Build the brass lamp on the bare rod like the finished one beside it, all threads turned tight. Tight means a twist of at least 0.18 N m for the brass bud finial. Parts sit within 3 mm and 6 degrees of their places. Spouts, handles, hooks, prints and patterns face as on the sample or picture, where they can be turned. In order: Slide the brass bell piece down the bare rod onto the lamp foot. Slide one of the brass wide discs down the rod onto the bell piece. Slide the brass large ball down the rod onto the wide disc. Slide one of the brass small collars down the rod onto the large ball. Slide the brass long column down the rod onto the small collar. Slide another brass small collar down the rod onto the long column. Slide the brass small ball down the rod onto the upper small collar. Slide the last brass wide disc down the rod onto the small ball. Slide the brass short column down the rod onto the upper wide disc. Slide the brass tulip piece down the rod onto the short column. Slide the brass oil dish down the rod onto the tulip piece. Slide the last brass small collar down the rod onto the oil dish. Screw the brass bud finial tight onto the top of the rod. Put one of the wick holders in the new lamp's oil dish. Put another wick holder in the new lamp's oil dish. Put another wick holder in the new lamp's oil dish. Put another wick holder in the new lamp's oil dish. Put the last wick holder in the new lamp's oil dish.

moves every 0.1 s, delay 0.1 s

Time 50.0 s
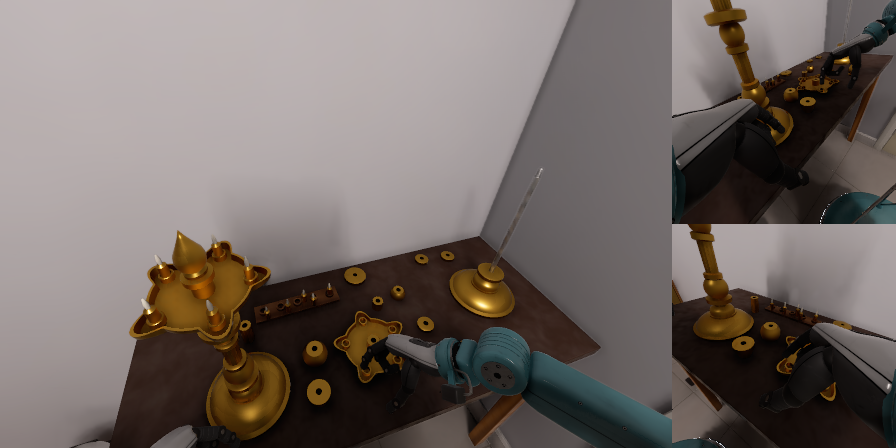C538 R515634307449582474455500589046t515505625i516588626m506544574e604596252 L453629269553585494489500401048t515496625i515410626m506456574e406600178 E482538

R461487528502510495500 L451501500500489500500
R462494524503509495500 L451500500500488501500
R467503520503507496500 L451499499500488502500
R476508514502505497500 L451499498500488502500
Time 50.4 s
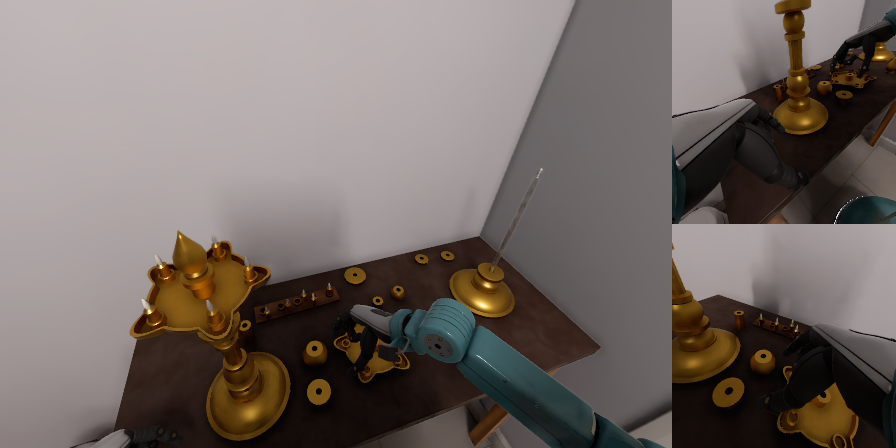C538 R500631319451585482466500594049t515503624i516591625m506544575e585606260 L432629270553585503506500400048t515496625i515410626m506456574e402594172 E482538

R485509509 L452499497499488502500
R493506504 L456498497499489502500
L462498498500491502500
L472499498500493502500
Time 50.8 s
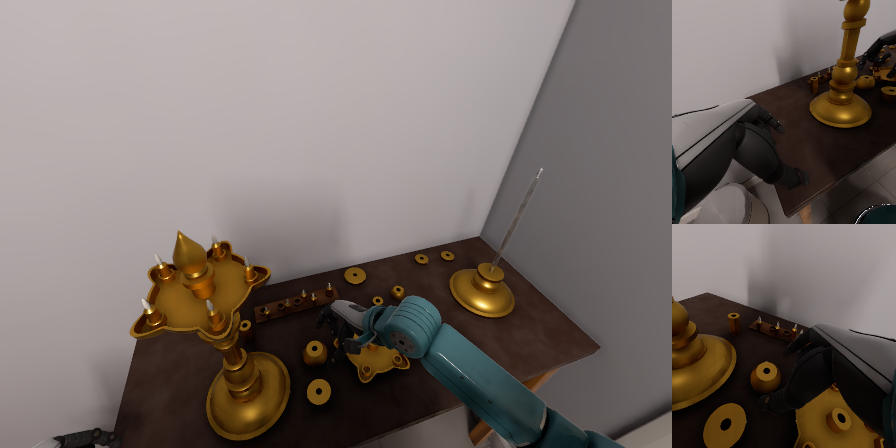C538 R494634323452587485469500595049t515503624i516591625m506544575e580608261 L412628269549586511522500402048t515496625i515410626m506456574e399590168 E482538

L481500498500495502500
L490500499
R500500500
hold
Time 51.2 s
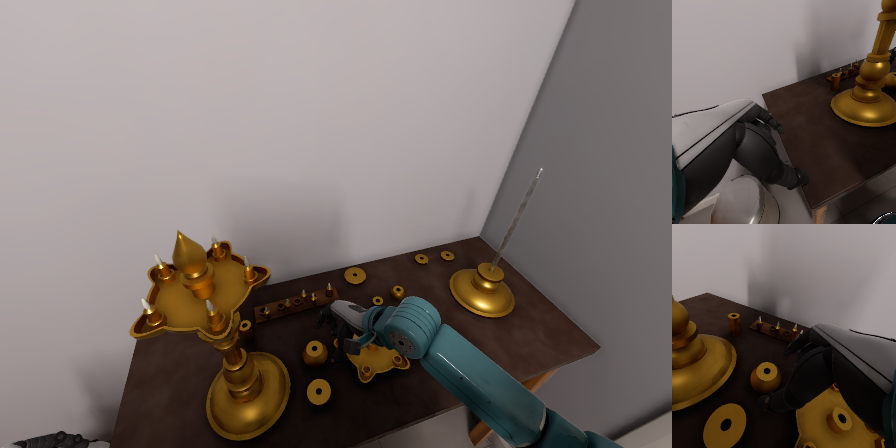C538 R494634323452587485469500595049t515503624i516591625m506544575e580608261 L405628269547587514528500404048t515496625i515410626m506456574e399589168 E482538

hold
R495509500500501500500t500505500i500494500
R490517500
R489519499t500505500i500494500
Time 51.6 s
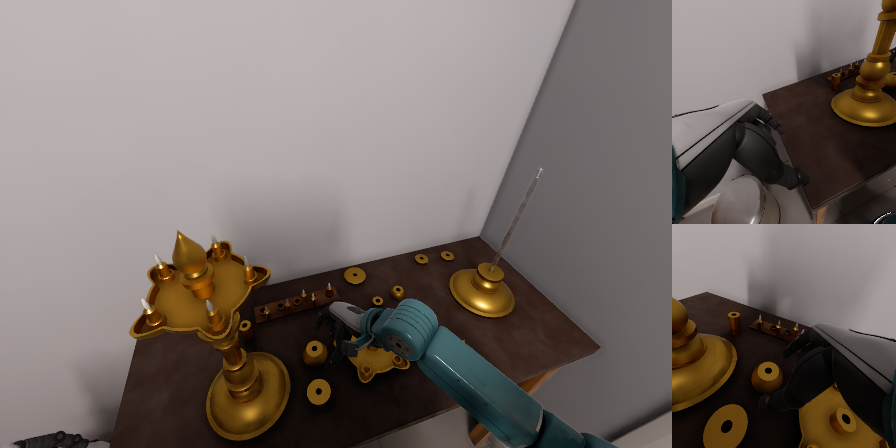C538 R492637323452587485470500595043t516506624i516586625m506544575e578609260 L405628269547587514528500404048t515496625i515410626m506456574e399589168 E482538

R491515499t500505500i500494500
R494510499i499494500
R496506500t500504500i500495500
R498503500t500504500i500495500
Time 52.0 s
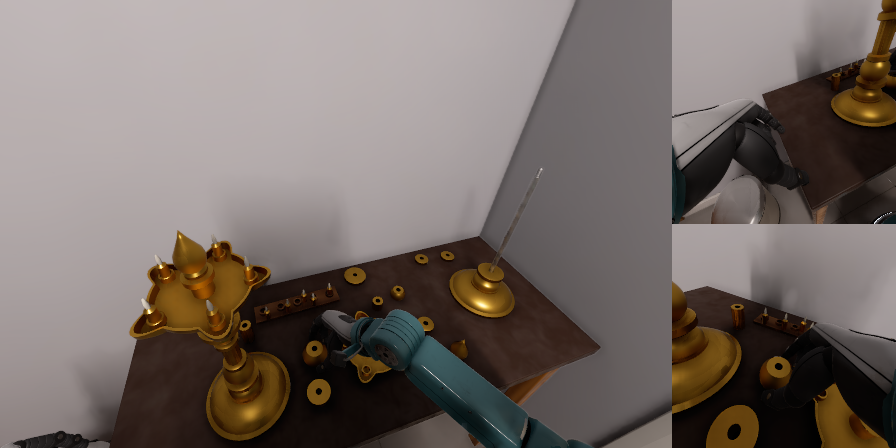C538 R489642323452587485470500595035t516511624i515579625m506544575e575610259 L405628269547587514528500404048t515496625i515410626m506456574e399589168 E482538

R500501500i500495500
Rt500504500i500495500
Rt500504500i500501500
Rt500503500i500497500m500500499
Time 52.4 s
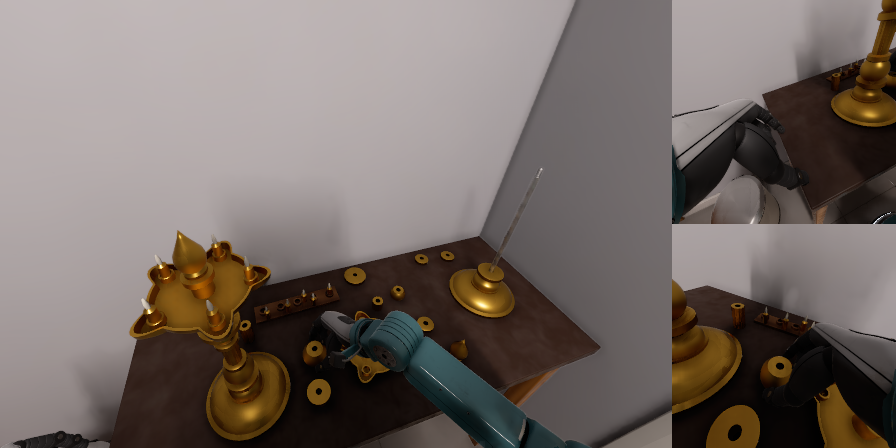C538 R489642323452587485470500595031t515514624i515577625m506544575e575610259 L405628269547587514528500404048t515496625i515410626m506456574e399589168 E482538

Rt500510499i501489499m500500497
Rt501517497i502481496
Rt501519497i502480496m500500497
Rt501521496i502479495m500500497
Rm500500497
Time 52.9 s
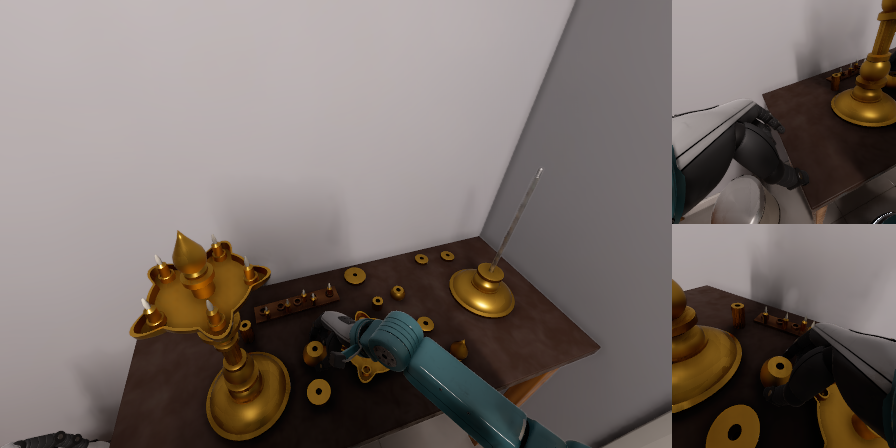C538 R489642323452587485470500595029t515515624i515575625m506544571e575610259 L405628269547587514528500404048t515496625i515410626m506456574e399589168 E482538

Rm500500497
Rm500500497
hold
R500498500m500500497
R500494501
R501486502m500500497
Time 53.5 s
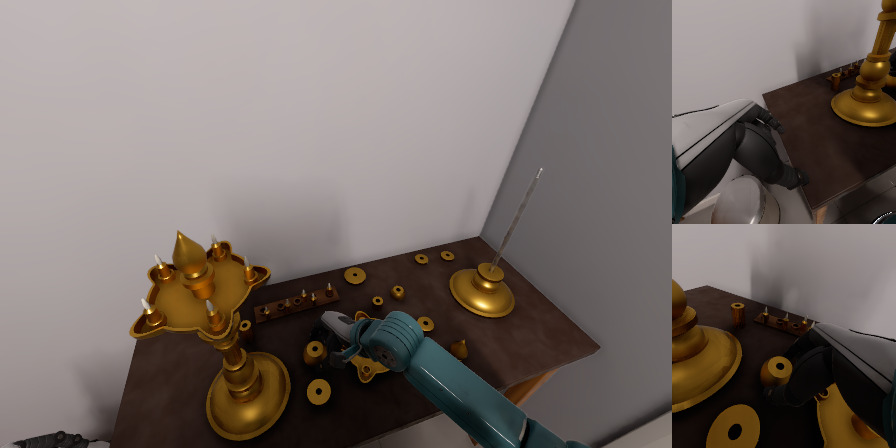C538 R489642322452587485470500595029t515515624i515575625m506544566e575610259 L405628269547587514528500404048t515496625i515410626m506456574e399589168 E482538

R503478502500501500500
R506467503
R509459505m500501499
R514452508500501500500
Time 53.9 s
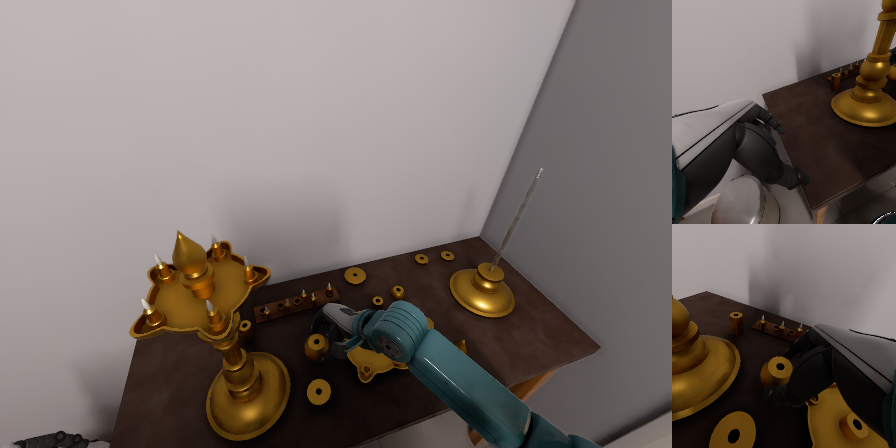C538 R491631324452587486471500596029t515515624i515575625m506544563e576609263 L405628269547587514528500404048t515496625i515410626m506456574e399589168 E482538

R518450509499502500500
R522450510
R524451511500502500500
R526452512
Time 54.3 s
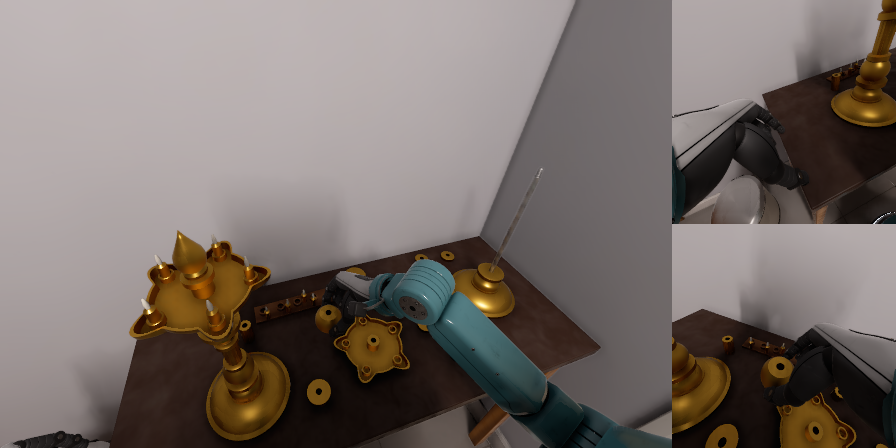C538 R499611327452587486473500596029t515515624i515575625m506545563e580604272 L405628269547587514528500404048t515496625i515410626m506456574e399589168 E482538

R528453513500502500500
R530455514500503500500
R531456514500503500500
R533458514500503500500
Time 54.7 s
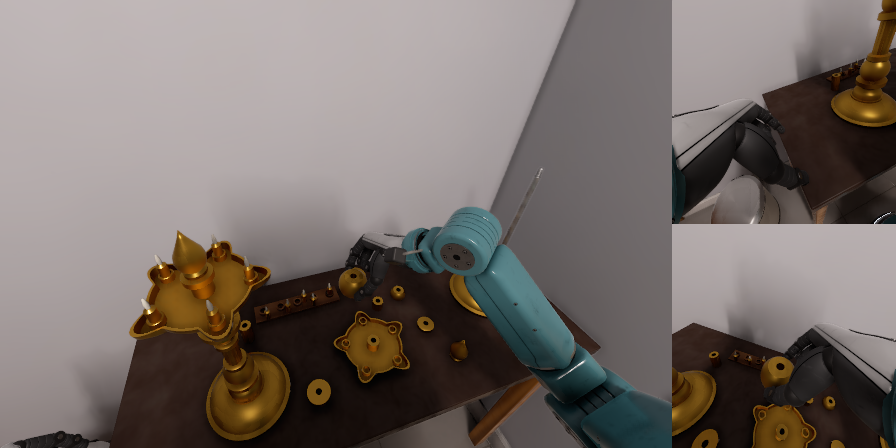C538 R511592333451587489477500597029t514515624i515575625m506545563e585596281 L405628269547587514528500404048t515496625i515410626m506456574e399589168 E482538

R534459515500503500500
R536460515500503500500
R537461515500503500500
R538463515500504500500e522472511
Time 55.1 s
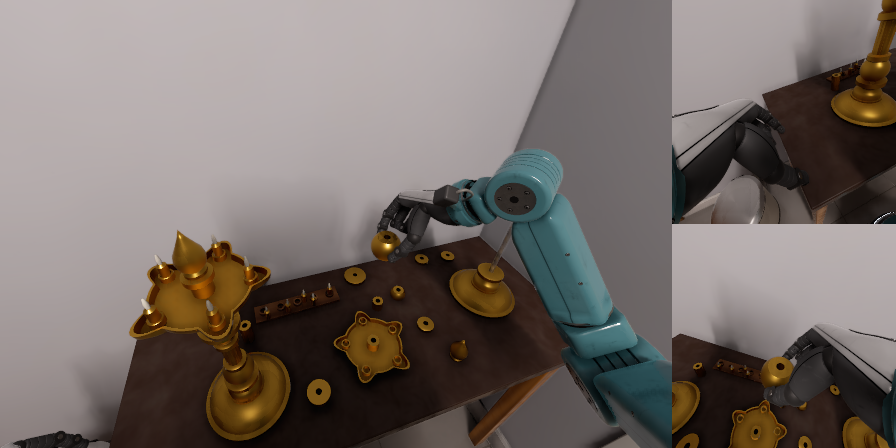C538 R526575339451587491481500598029t514515624i515575625m506545563e592586288 L405628269547587514528500404048t515496625i515410626m506456574e399589168 E482538

R539464516500504500500e527468508
R540465516500505500500e523470506
R541466516500505500500e524469502 Le503503501
R542469516500505500500e525468499
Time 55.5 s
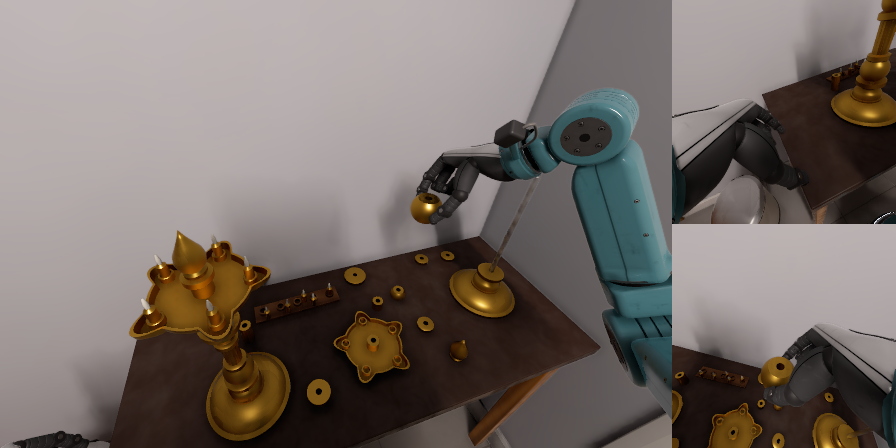C538 R543560346450586494488500599029t514515624i515575625m506545563e602573290 L405628269547587514528500404048t515496625i515410626m506456574e399590168 E482538

R544471517500506500500e521472498
R545473517500506500500t503521496
R546475517500507500500
R548480517500508500500
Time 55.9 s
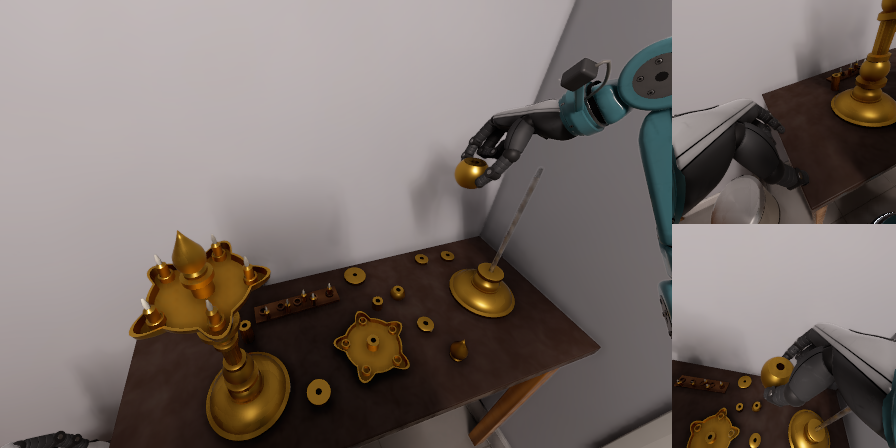C538 R561548353450586497496501600029t515515624i515575625m506545563e609562290 L405628269547587514528500404048t515496625i515410626m506456574e400590168 E482538

R550484517500508499500
R550491517501509499500
R549498516501511500500
R543507514500511500500
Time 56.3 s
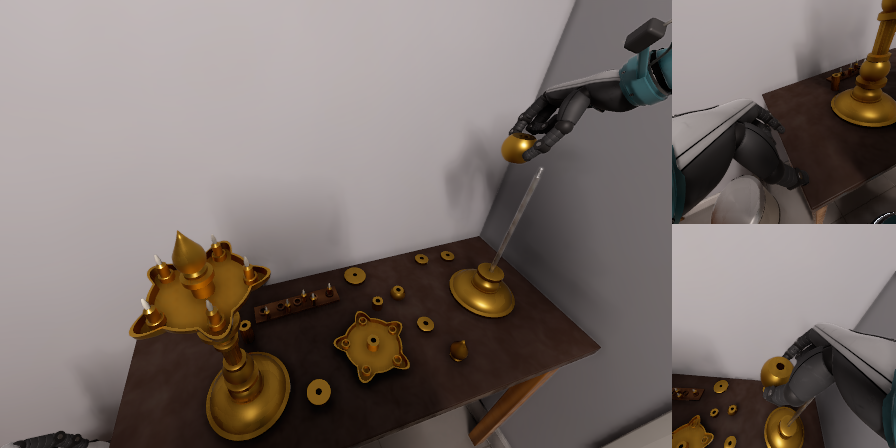C538 R583543360450586504508500600029t515515624i515575625m506545563e613557287 L405628269547587514528500404048t515496625i515410626m506456574e400590168 E482538

R535512511500510499500
R523513507500507499500
R514509504500505500500
R506504502
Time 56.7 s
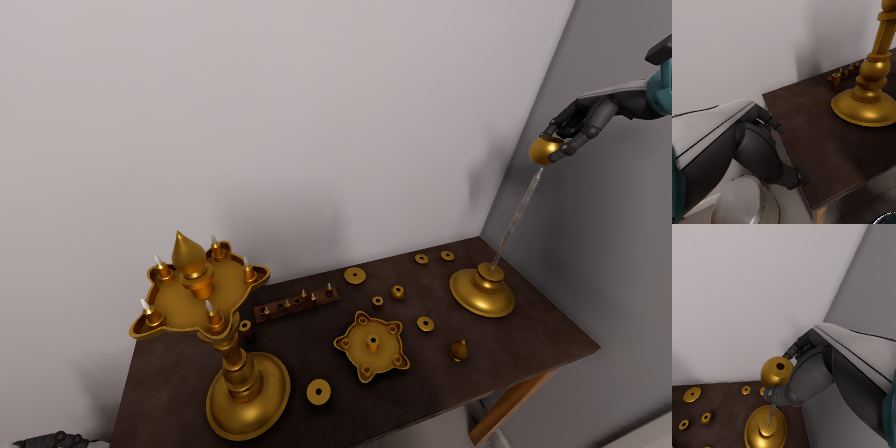C538 R596548365451586510521501598029t515515624i515575625m506545563e615558284 L405628269547587514528500404048t515496625i515410626m506456574e400590168 E482538

hold
hold
R500499499
R500499499
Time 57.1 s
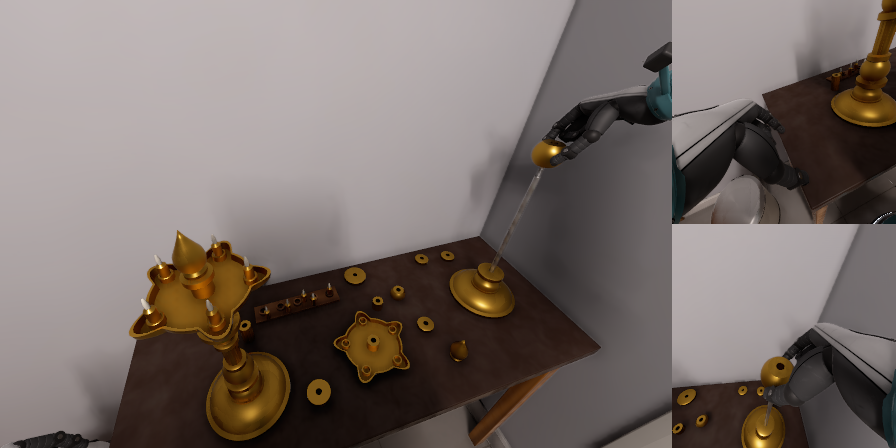C538 R597549365451586511522501598029t515515624i515575625m506545563e615558284 L405628269547587514528500404048t515496625i515410626m506456574e400590168 E482538

hold
R499501500
R499503500
R499505500
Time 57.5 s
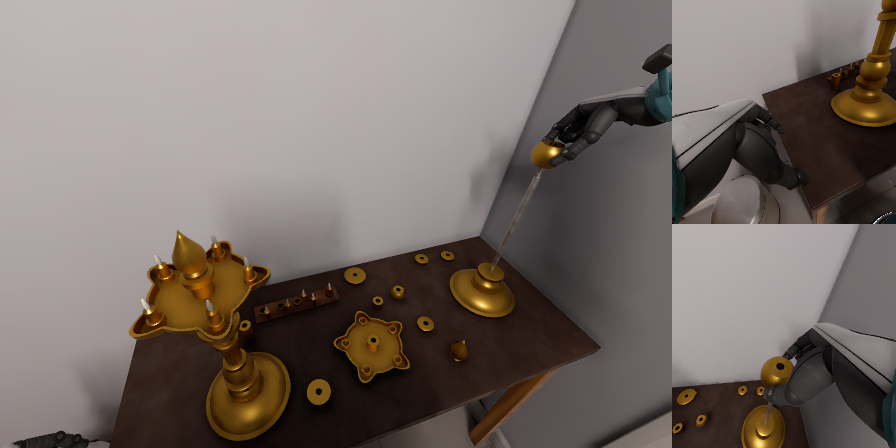C538 R596550365451586511522501598029t515515624i515575625m506545563e615559284 L405628269547587514528500404048t515496625i515410626m506456574e400590168 E482538

R499505499501500499500
R500505499
R500504499
R500503500
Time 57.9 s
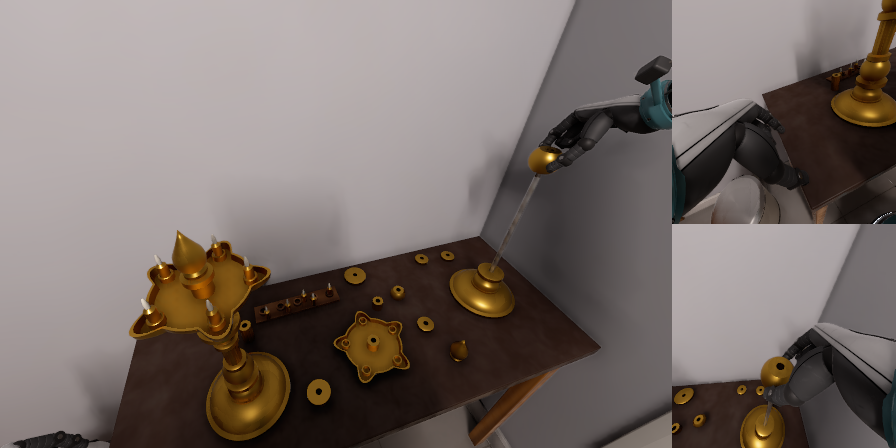C538 R596553365452587511522500598029t515515624i515575625m506545563e615561283 L405628269547587514528500404048t515496625i515410626m506456574e400590168 E482538

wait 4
R500498499
hold
hold
hold
R500503499
R500507499
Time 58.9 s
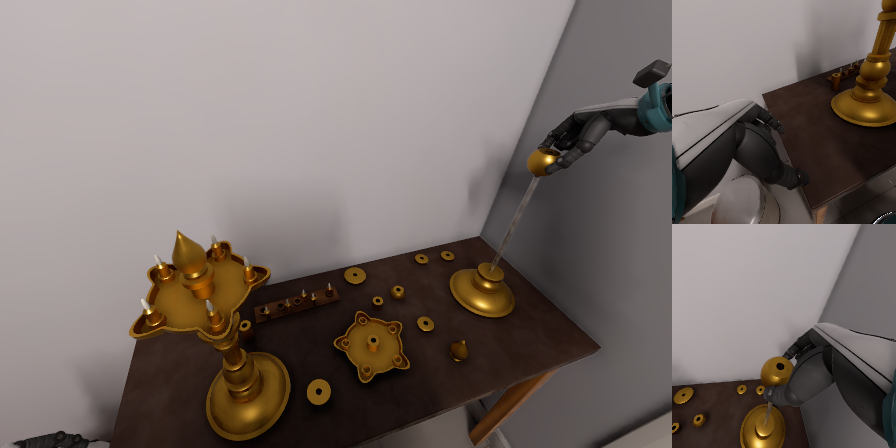C538 R596553365452587511522500598029t515515624i515575625m506545563e615562283 L405628269547587514528500404048t515496625i515410626m506456574e400590168 E482538

R500512500
R500517500
R499531500
R500544500
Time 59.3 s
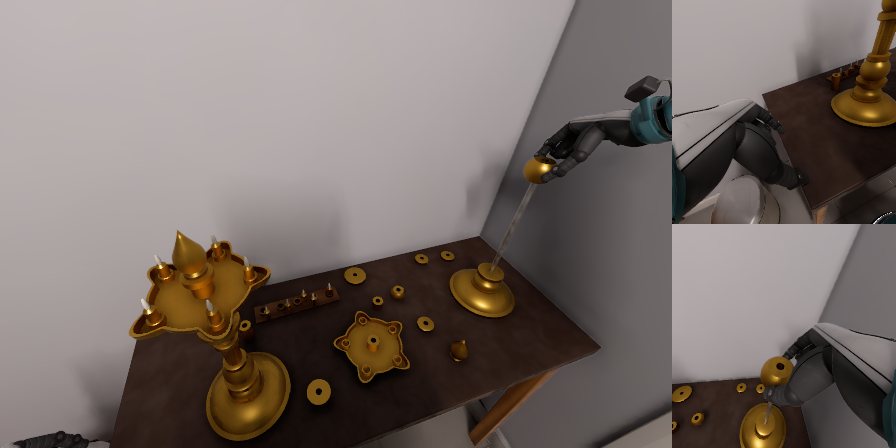C538 R596560365452587511522500598029t515515624i515575625m506545563e614568280 L405628269547587514528500404048t515496625i515410626m506456574e400590168 E482538

R500552499
R500553500
R500552500
R500551499
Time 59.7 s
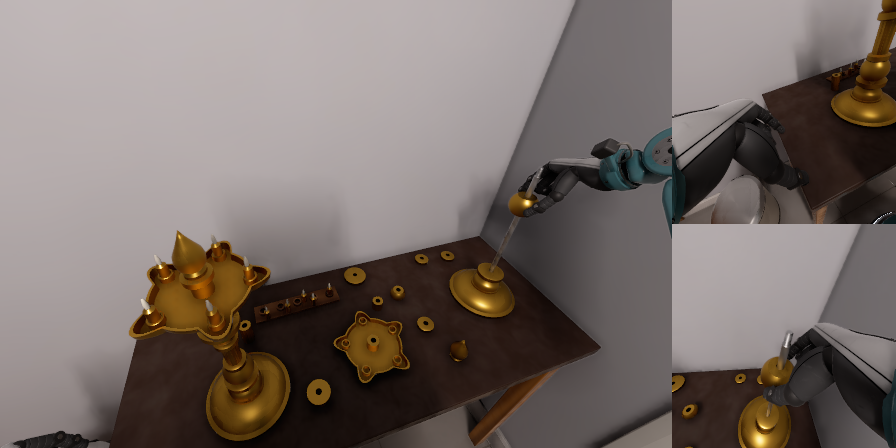C538 R596582365451587511522500598029t515515624i515575625m506545563e610581274 L405628269547587514528500404048t515496625i515410626m506456574e400590168 E482538

R500552499
R500551500
R500551500
R500549500
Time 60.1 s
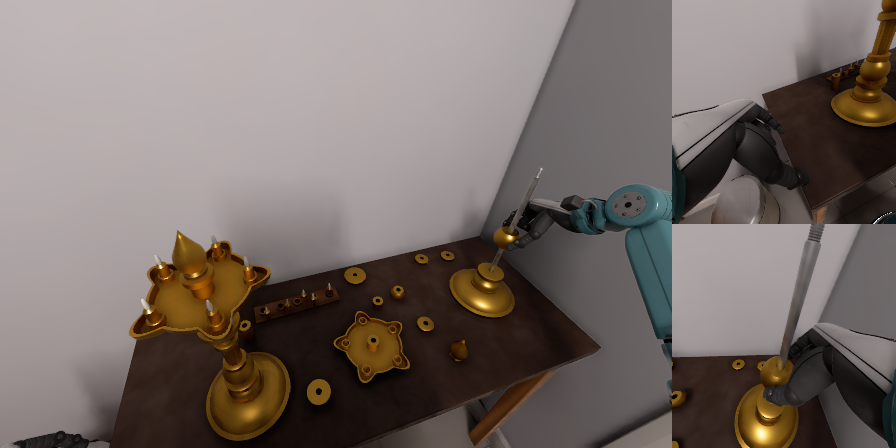C538 R596604365451587511522500598029t515515624i515575625m506545563e605590268 L405628269547587514528500404048t515496625i515410626m506456574e400590168 E482538

R500538499
R499525499
R500513500
R500508500
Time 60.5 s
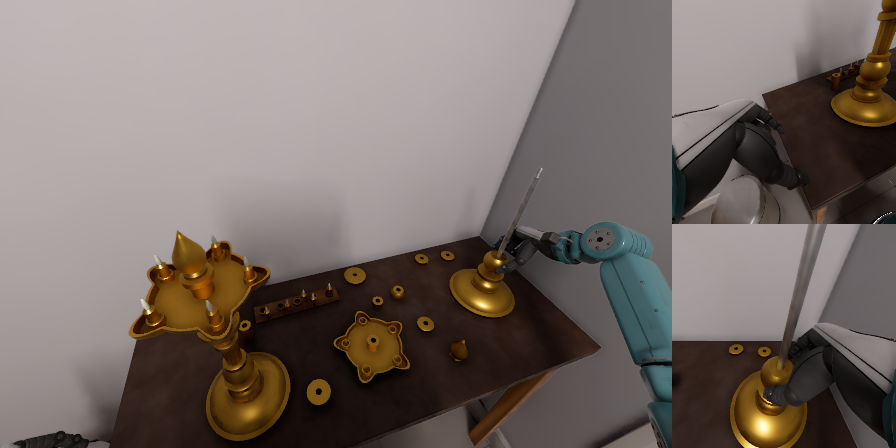C538 R596619365451587511522500598029t515515624i515575625m506545563e602593266 L405628269547587514528500404048t515496625i515410626m506456574e400590168 E482538

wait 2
R500500500t501516498i502485497
Rt500505499i500495499
R500499500t500499500i500501500
R501498500t500499500i500501500
R504495499t500499500i500501500
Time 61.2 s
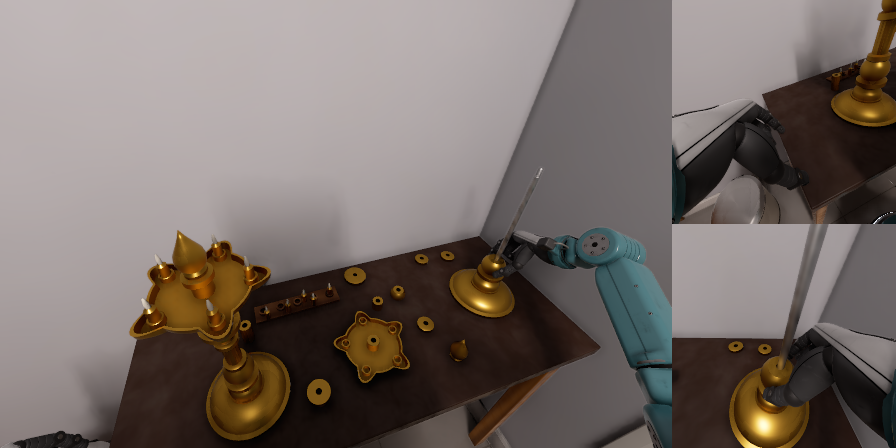C538 R596621365452587511522500598032t515514624i515576625m506545563e602594266 L405628269547587514528500404048t515496625i515410626m506456574e400590168 E482538

R508492497500501500500t500498500i500502500
R511491494500504500500t500495500i500507500m500500502
R512489491499509499500t500493500i500510500m500499506
R512485485499513498500t500496500i500507500
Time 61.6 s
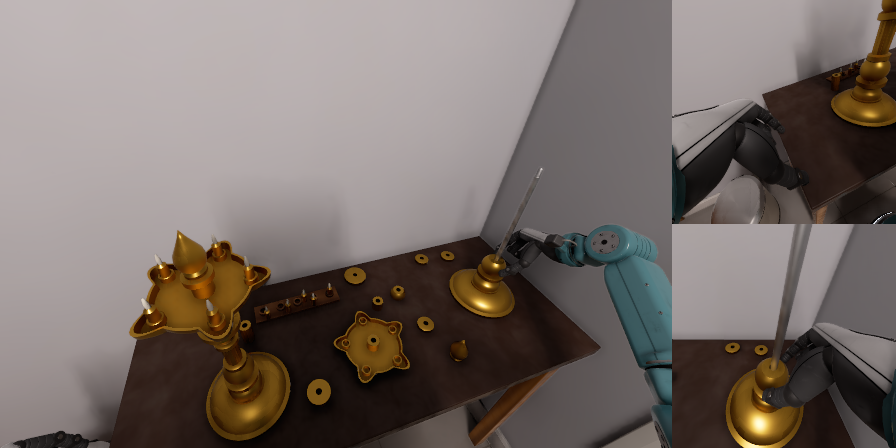C538 R600617364452587513526500597037t515510624i515581625m506545564e604593264 L405628269547587514528500404048t515496625i515410626m506456574e400590168 E482538

R511482480499516497500m500500506
R504482475498517497500m500500506e497509478
R494483472498518496500e493512480
R477490471497516495500m500500503
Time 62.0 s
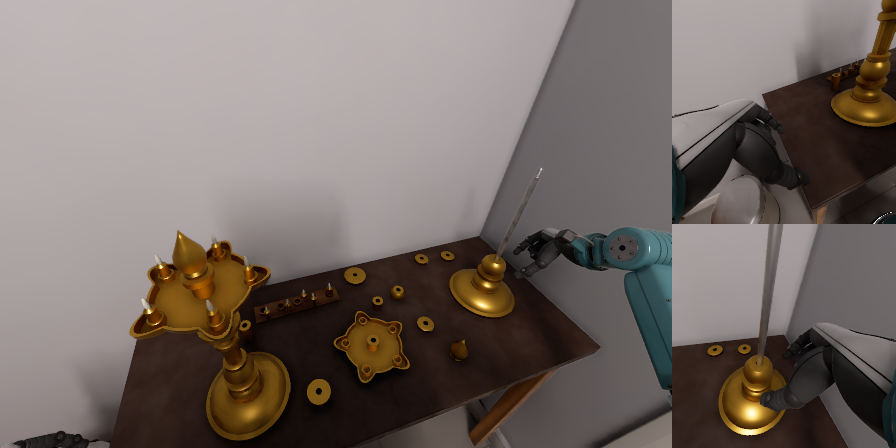C538 R603610355460589522548500588042t515507624i515586625m506544572e603597255 L405628269547587514528500404048t515496625i515410626m506456574e400590168 E482538

R461497474496513495500
R451505486496510496500
R449513500496507496500
R454519517496505495500
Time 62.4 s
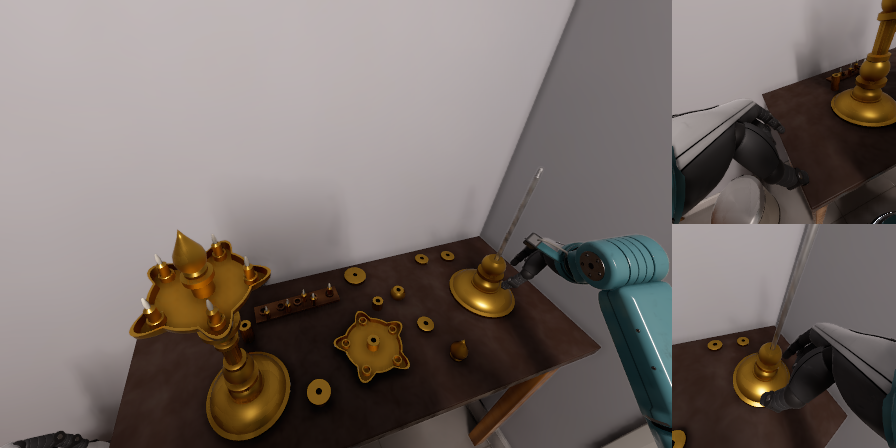C538 R587610347471593524563499577042t515507624i515586625m506544574e596602254 L405628269547587514528500404048t515496625i515410626m506456574e400590168 E482538

R462523530496504495500
R474524539495503496500
R486524545496503496500
R497523549496504496500
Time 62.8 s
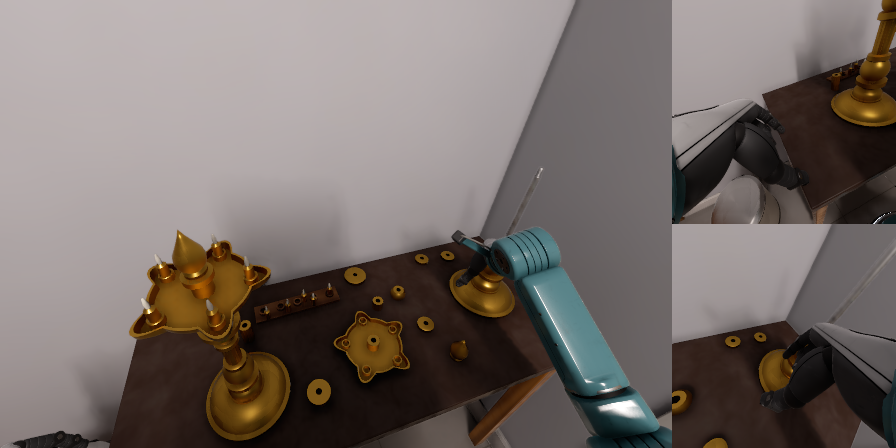C538 R574619360479596520568500573042t515507624i515586625m506544574e586602270 L405628269547587514528500404048t515496625i515410626m506456574e400590168 E482538

R505523550496504496500
R512521549497503496500
R516520548497503496500
R518517543498503497500
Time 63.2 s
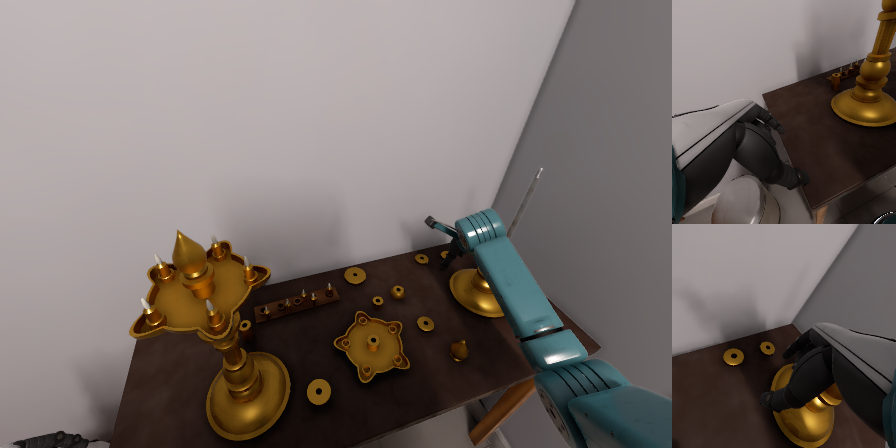C538 R577629380486598515572500569042t515507624i515586625m506544574e578595287 L405628269547587514528500404048t515496625i515410626m506456574e400590168 E482538

R518514536498502498500
R515511526499501498500
R511508518499501499500
R506505509
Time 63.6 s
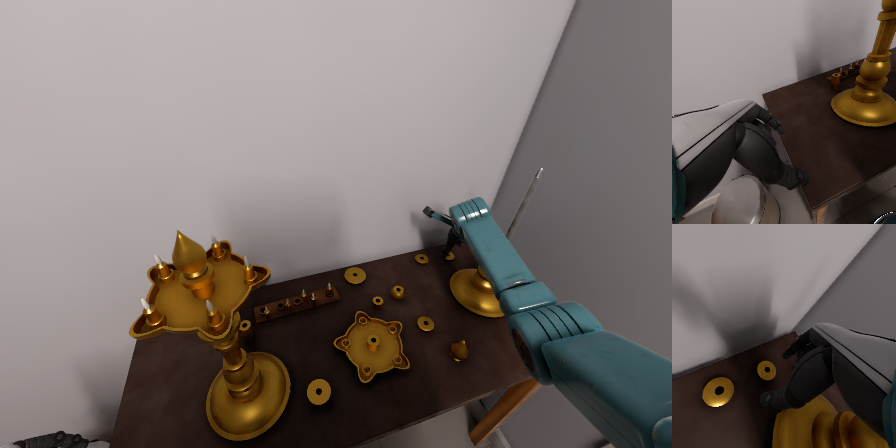C538 R583634394490599512574500567042t515507624i515586625m506544574e573584299 L405628269547587514528500404048t515496625i515410626m506456574e400590168 E482538

hold
hold
hold
hold
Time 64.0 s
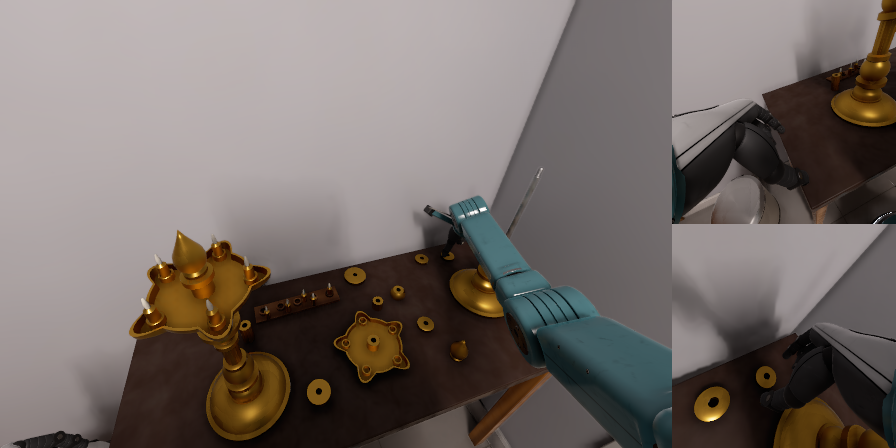C538 R584635396489599512574500567042t515507624i515586625m506544574e573584300 L405628269547587514528500404048t515496625i515410626m506456574e400590168 E482538

hold
R501500501
hold
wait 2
R500507502t500502500i501497500
